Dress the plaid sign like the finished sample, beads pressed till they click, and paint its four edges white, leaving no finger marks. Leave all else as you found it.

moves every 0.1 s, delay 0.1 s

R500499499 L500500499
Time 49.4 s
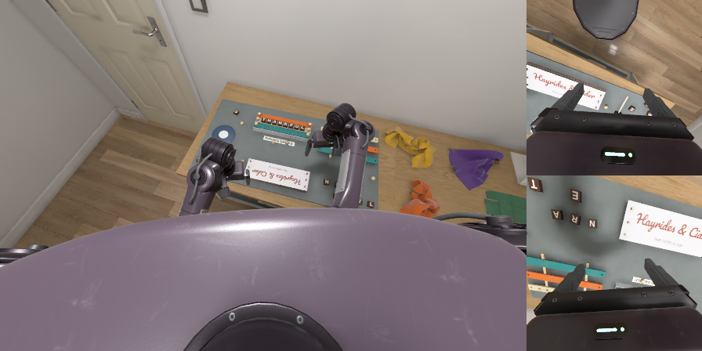C566 R561668348500600500400500495110e551620266 L472658311500600500400500494110e444623227 E497566

B501499497
B503496491
L500499499 B505491481
B508486471
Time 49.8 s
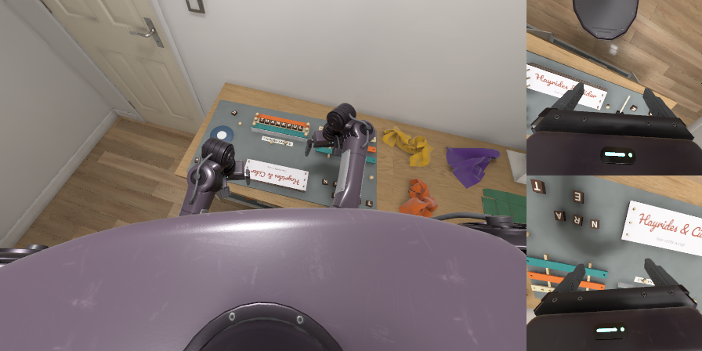C566 R562668349500600500400500495110e551620266 L473658311500600500400500494110e445623227 E497566

B510482462
B512478454
B514475447
B516472441
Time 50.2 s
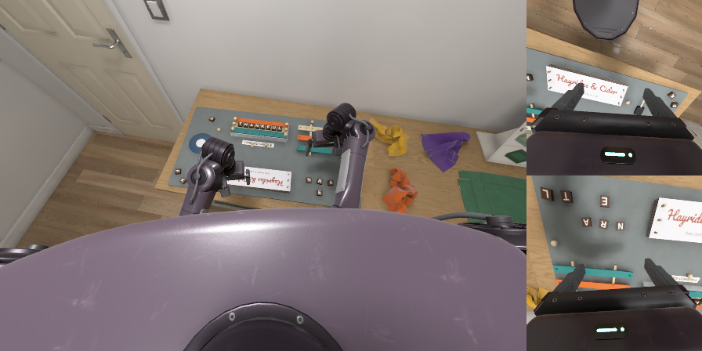C566 R562668348500600500400500495110e549620266 L473658311500600500400500494110e444623225 E497566

B517469434
B518466429
B519464425
B520463423
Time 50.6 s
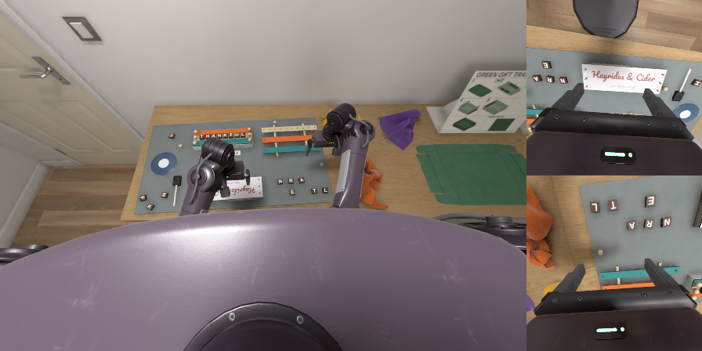C566 R562668348500600500400500495110e548620266 L473658311500600500400500494110e443623224 E497566

B520462422
B520462421
B519462421
B519463423
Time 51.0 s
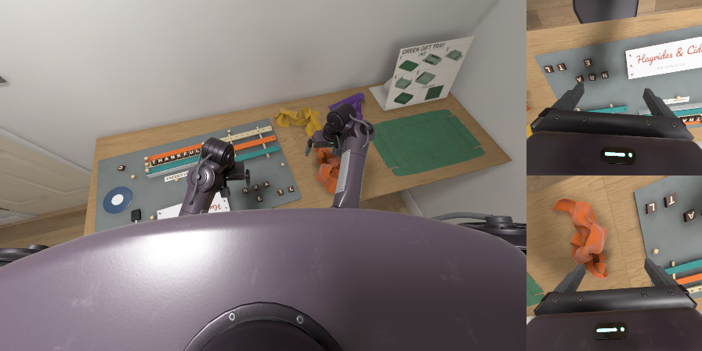C567 R562668348500600500400500495110e547620265 L472658311500600500400500494110e442623223 E497566

B519465426
B518467430
B516469436
B515472442
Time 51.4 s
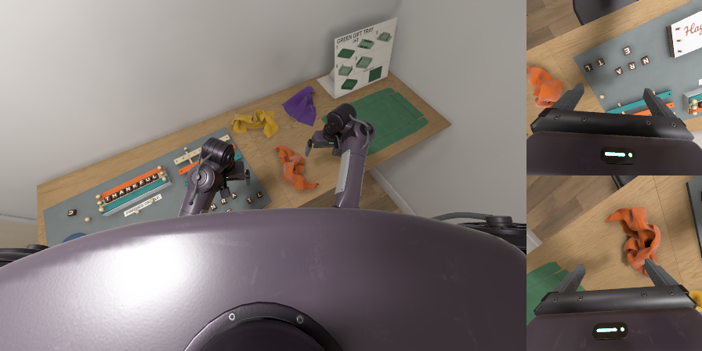C567 R561668348500600500400500495110e547620265 L472658310500600500400500494110e442623224 E497566

B513476449
B511480456
B509484465
B508488474
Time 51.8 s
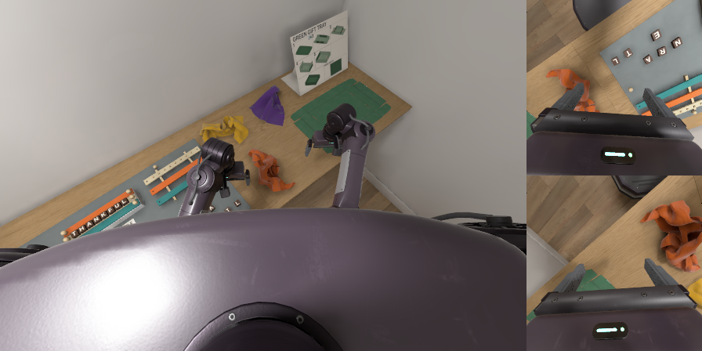C567 R561668348500600500400500495110e548620265 L472658311500600500400500494110e442623225 E497566

B505492483
R498499499 B502496492
hold
hold
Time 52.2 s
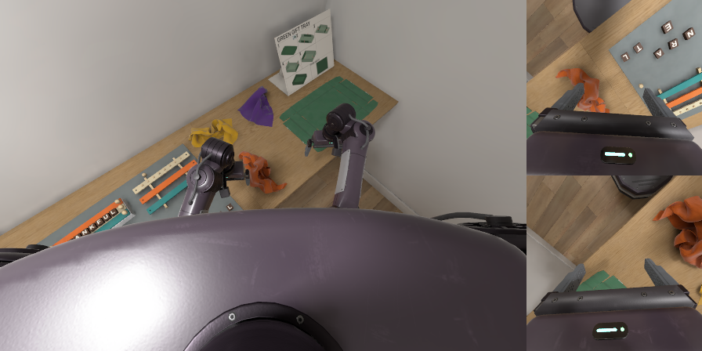C567 R561668348500600500400500495110e550620265 L472658311500600500400500494110e443623226 E497566

hold
hold
hold
hold
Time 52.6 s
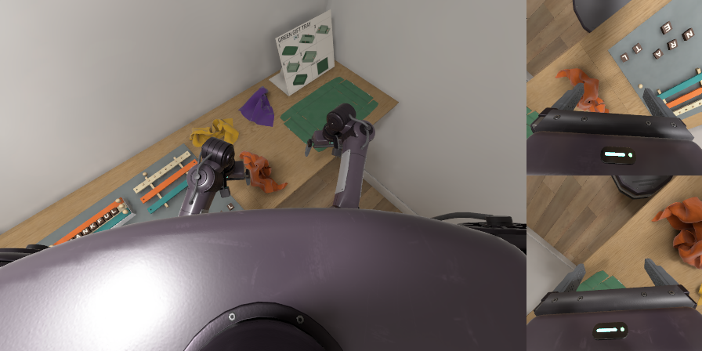C566 R561668348500600500400500495110e551620266 L472658311500600500400500494110e445623227 E497566

hold
hold
hold
E504499
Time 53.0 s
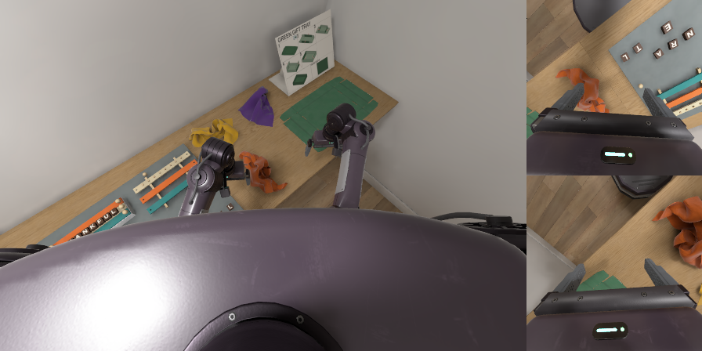C566 R561668348500600500400500495110e551620266 L472658311500600500400500494110e444623227 E497566

E521496
E548490
E580483
E609477
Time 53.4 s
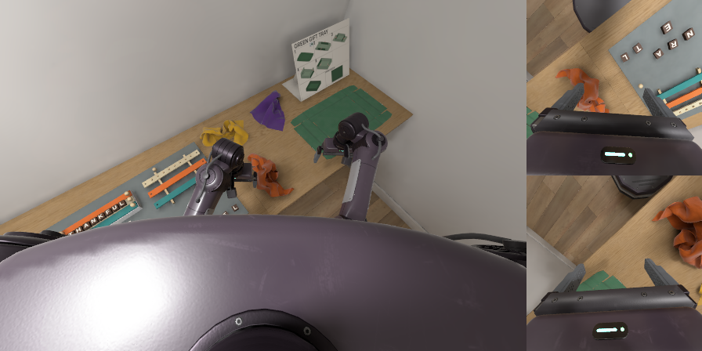C565 R574668340500600500400500507110e554620259 L482659313500600500400500506110e444623233 E504565

E633472
E648469
E654468
E650469
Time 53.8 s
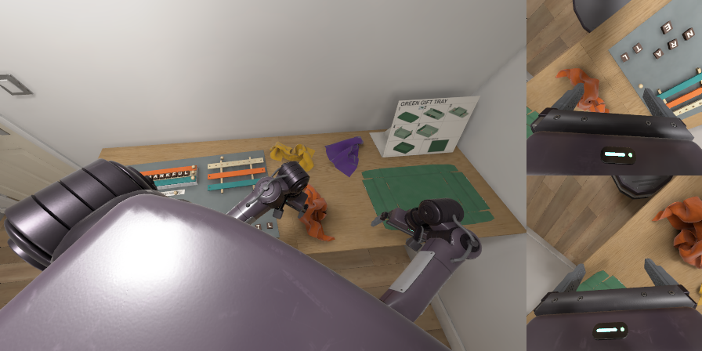C558 R620670281500600500420500560110e558622225 L527660310500600500420500560110e452625263 E537558

E636472
E613476
E582483
E548490
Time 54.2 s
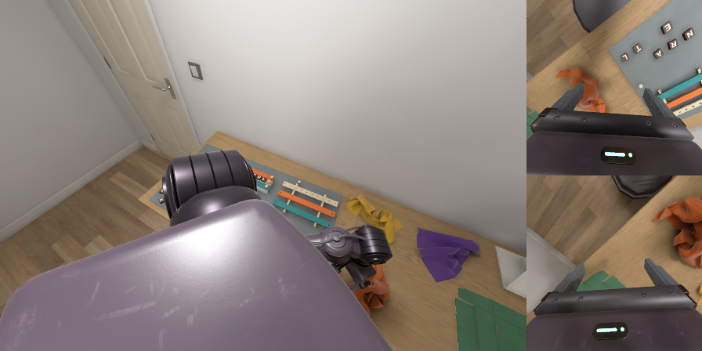C551 R627672207500600500466500594110e544624193 L565663281500600500465500594110e476627284 E570551

hold
hold
hold
hold
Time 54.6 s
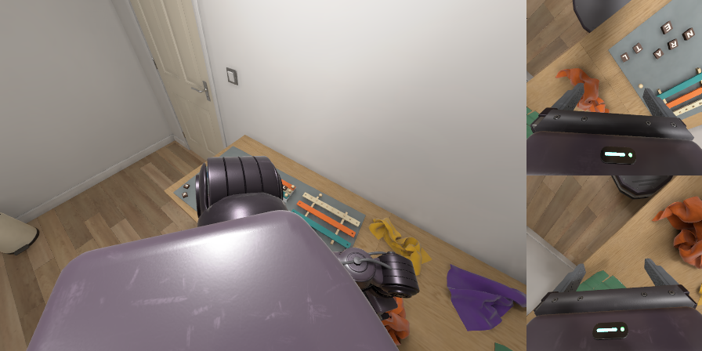C550 R623673192500600500477500597110e540624188 L570663273500600500477500597110e483628286 E577549

R499499500
hold
L499500500
R499504500e502504499 L499504500e502505499
R499512500e502512499 L499512500e502513499
R499519500e501519498 L499519500e502519500
R499524500e501521496 L499524500e501521500
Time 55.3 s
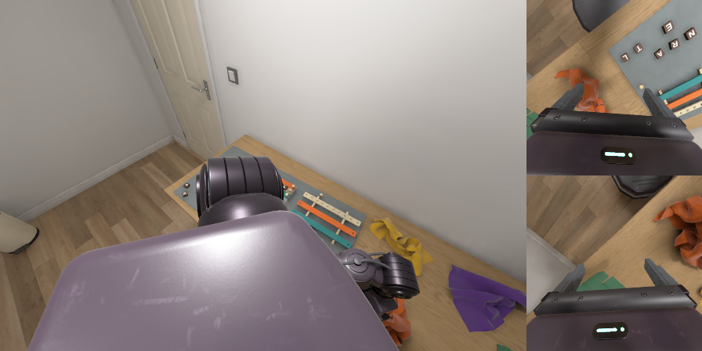C550 R623673192500600500477500597110e540624188 L570663273500600500477500597110e483628286 E577549

R499525500e502521495 L499525500e501521500
R499521500e502520498 L499522501e501521500
R499519500e501520499 L499519500e502520500
R499517500e501519501 L499517500e502520499
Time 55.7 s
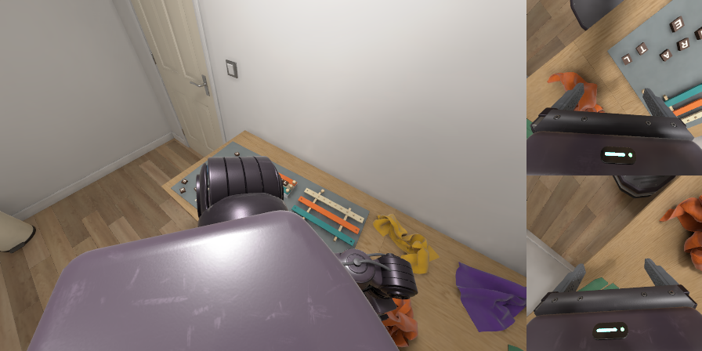C550 R623675192500600500477500597110e540625187 L570665273500600500477500597110e482628286 E577549

R498512500e502519505 L499512500e503520498
R499504501e502511505 L499505500e503512499
hold
hold
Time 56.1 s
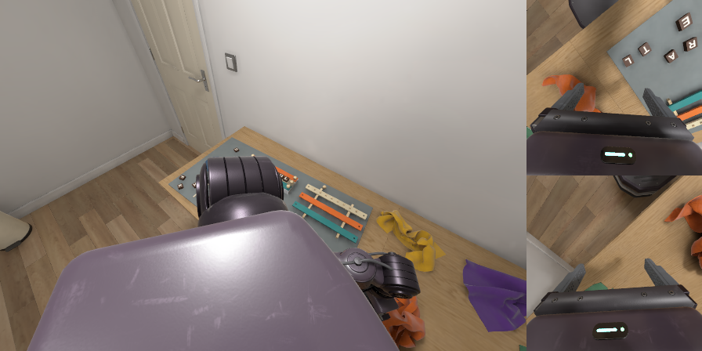C550 R623672192500600500477500597110e540624188 L570663273500600500477500597110e483628286 E577549

hold
hold
hold
R499500500 L501499501500501499500
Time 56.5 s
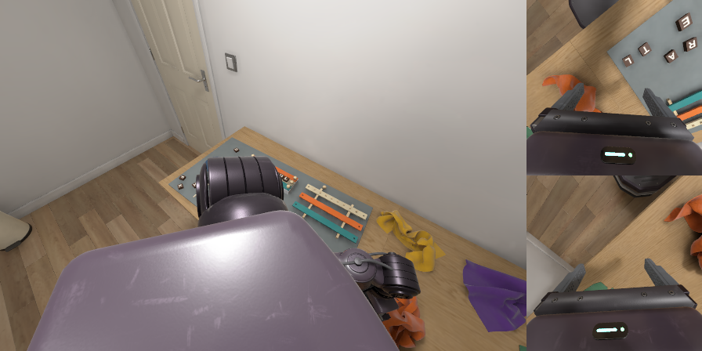C550 R623673192500600500477500597110e540624188 L570663273500600500477500597110e483628286 E577549

L507498501501503497500
L515496500503505494500
L522495499505508491500
L529493499506511488500
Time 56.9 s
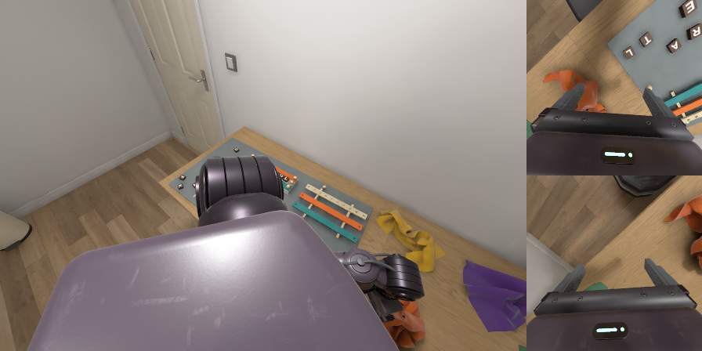C550 R623673192500600500477500597110e540625188 L575662273506600503482498598110e485628288 E577549

L534490498506513486500
L537488496507515484500
L539488494508518483500
L539488494509520483500
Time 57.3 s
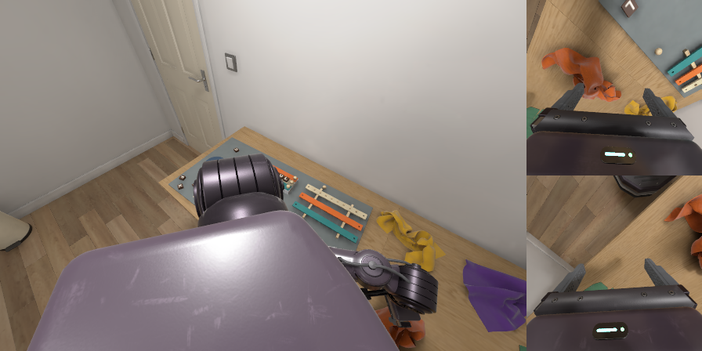C550 R623673192500600500477500597110e540624188 L591658272529595510503489599110e493628299 E577549

L538489494510522484500
L534491495510524486500e530483535
L529495498510525488500e530479537
L524500504510525491500e527473540
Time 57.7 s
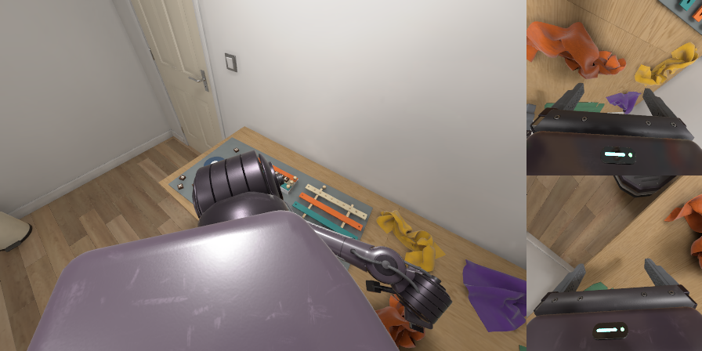C550 R623673192500600500477500597110e539625188 L607654269553584509531470590110e505622314 E577549

L518506514510524495500e524468540
L511510525510523499500e521464540
L504514537510520503500e517461539
L498515550510516507500e512457537
